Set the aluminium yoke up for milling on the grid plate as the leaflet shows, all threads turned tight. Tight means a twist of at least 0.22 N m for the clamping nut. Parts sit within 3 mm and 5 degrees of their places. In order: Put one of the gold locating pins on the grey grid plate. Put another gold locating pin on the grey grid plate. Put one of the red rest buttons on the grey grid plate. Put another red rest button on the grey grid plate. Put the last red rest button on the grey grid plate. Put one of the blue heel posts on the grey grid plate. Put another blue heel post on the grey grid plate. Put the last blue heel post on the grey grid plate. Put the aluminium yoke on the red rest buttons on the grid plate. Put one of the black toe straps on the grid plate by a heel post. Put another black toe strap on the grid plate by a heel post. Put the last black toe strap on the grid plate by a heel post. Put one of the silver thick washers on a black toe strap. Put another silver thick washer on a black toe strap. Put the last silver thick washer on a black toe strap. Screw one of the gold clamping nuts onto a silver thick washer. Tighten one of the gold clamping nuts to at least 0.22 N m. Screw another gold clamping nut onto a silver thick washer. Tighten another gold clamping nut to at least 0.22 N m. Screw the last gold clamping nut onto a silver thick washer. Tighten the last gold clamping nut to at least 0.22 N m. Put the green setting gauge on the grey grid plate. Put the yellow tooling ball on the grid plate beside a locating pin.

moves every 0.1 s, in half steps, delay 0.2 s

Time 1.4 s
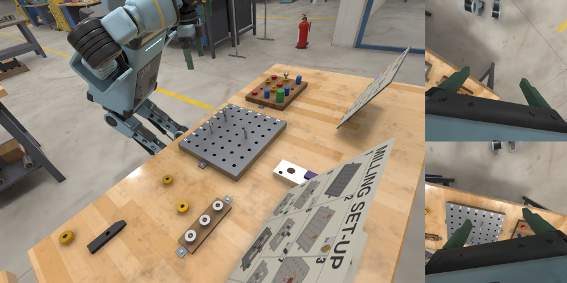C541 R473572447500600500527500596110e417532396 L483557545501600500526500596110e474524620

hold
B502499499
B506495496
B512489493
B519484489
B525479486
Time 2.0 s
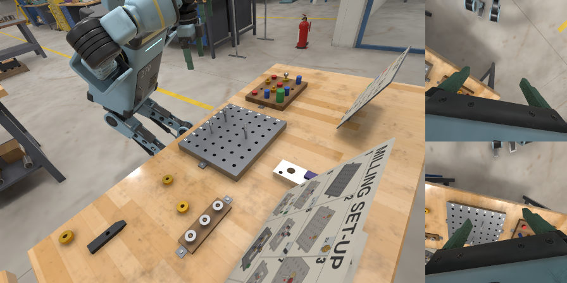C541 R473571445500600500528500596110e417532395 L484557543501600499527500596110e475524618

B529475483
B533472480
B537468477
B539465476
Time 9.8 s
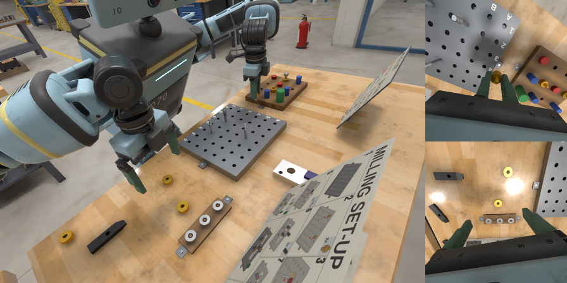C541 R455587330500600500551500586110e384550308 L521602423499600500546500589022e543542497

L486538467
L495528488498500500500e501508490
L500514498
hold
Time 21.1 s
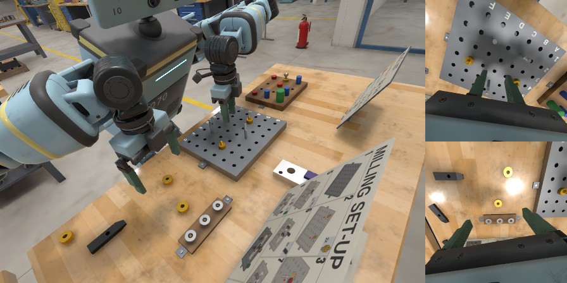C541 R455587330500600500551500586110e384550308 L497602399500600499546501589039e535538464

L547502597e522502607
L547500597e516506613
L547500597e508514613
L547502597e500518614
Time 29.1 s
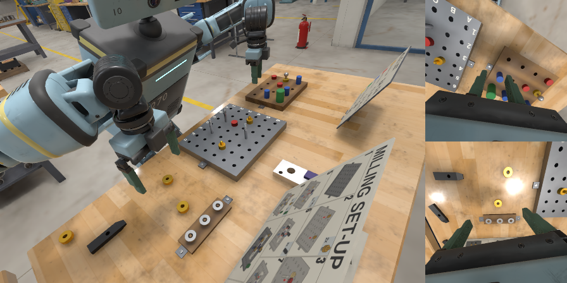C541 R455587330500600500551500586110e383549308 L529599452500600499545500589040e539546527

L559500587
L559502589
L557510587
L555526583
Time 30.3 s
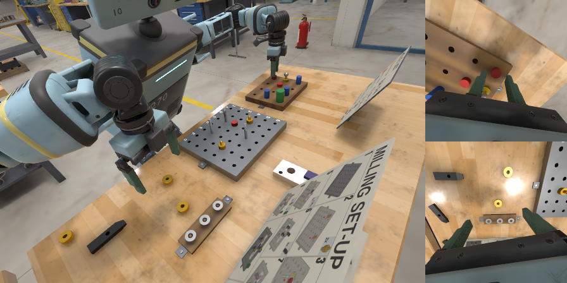C541 R455587330500600500551500586110e383549308 L555614491500600500545500589040e519563560

hold
L500504498
L500510498
L500518500
L500524500
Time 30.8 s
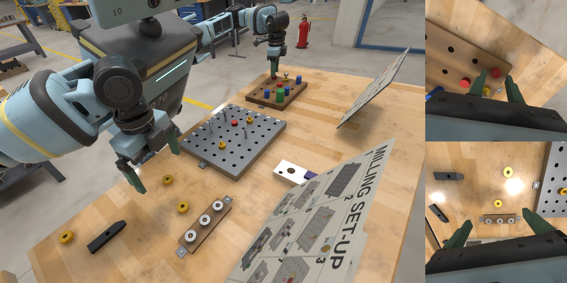C541 R455587330500600500551500586110e383549308 L555614491500600500545500589040e519563560

L500520500
L500512500
hold
hold
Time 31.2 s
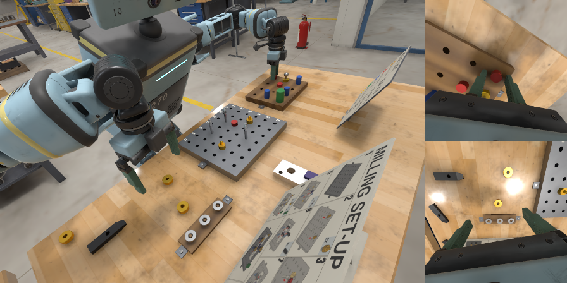C541 R455587330500600500551500586110e383549308 L555618491500600500545500589040e519563560

L500500500500500500471
hold
hold
hold
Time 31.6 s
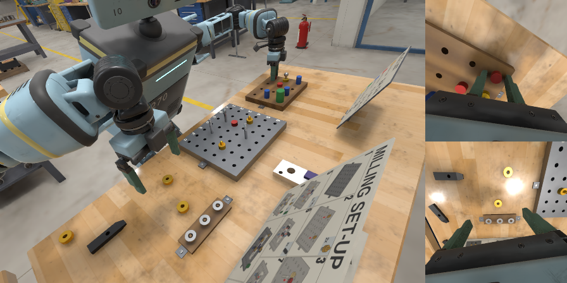C541 R455587330500600500551500586110e383549308 L555619491500600500545500589032e519563560

L500498500
L500486500
L500470498
L496448494e504484496
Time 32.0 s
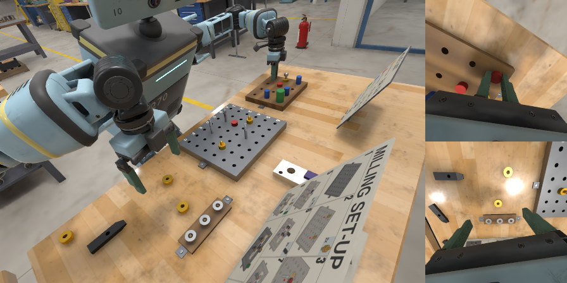C541 R455587330500600500551500586110e383549308 L555619491500600500545500589022e519563560

Re498494502 L491434483e511476489
Re500508498 L478436459
L463448436
L454468419
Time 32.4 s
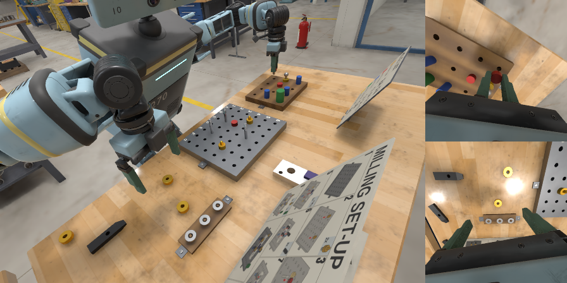C541 R455587331500600500551500586110e383548308 L554607488500600500545500589022e519560559

L451486411
L449496407500500500500e548470431
L449498407e544464422
L451500407
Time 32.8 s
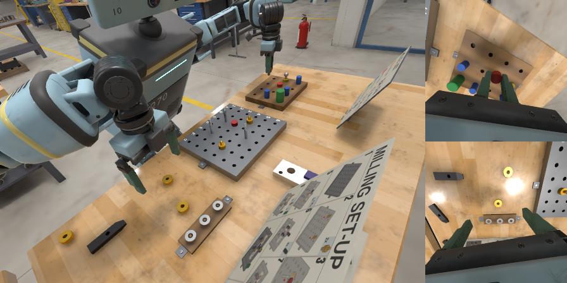C541 R455587330500600500551500586110e384550308 L543601470500600500545500589022e528555548

L449500407
L449498407
L449500409e527476401
L449500409e520476397
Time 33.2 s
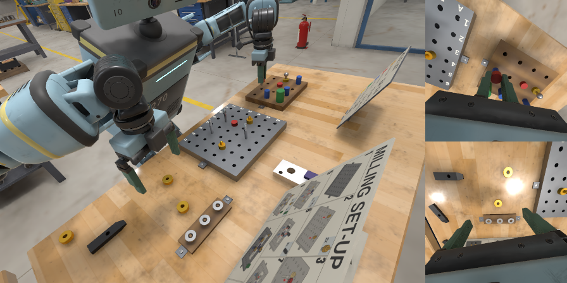C541 R455587330500600500551500586110e384550308 L532601449500600500545500589022e538548529

L449500409e512478392
L449500407e506482394
L451498407e496484390
L449498407e490488393
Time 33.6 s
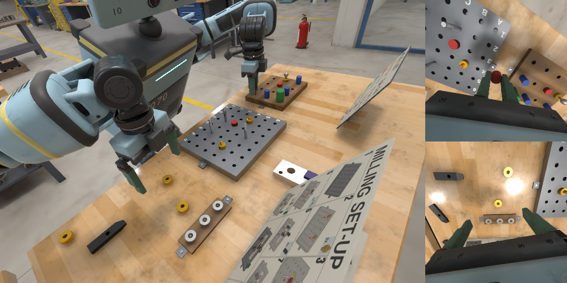C541 R455587330500600500551500586110e384550308 L520601429500600500545500589022e543542506

L449500409e484492397
L451508411e478500397
L453520413500500498500e473506400
L462538430e478518421
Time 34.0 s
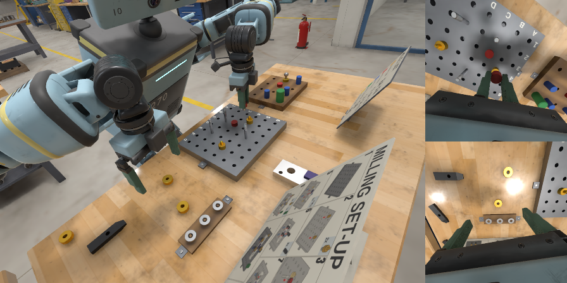C541 R455587330500600500551500586110e384550308 L508601408499600500545500589022e541540482

L475550453e485524445
L487544477
L496530494
L500516500
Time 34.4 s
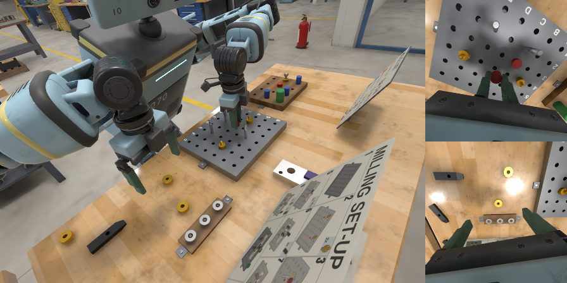C541 R455587330500600500551500586110e384550308 L500610394500600501546499589022e536543464

hold
hold
hold
L502504500
L502510500
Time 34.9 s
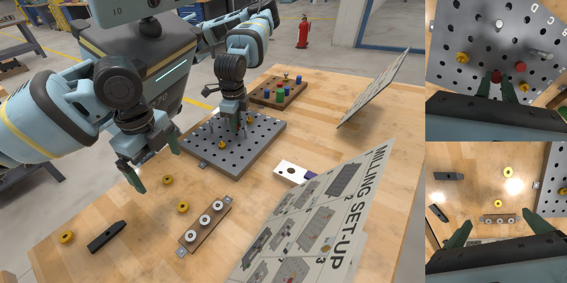C541 R455587330500600500551500586110e384550308 L500613394500600500546500589022e536545462

L502516500
L500518500
L500520500
L500520500
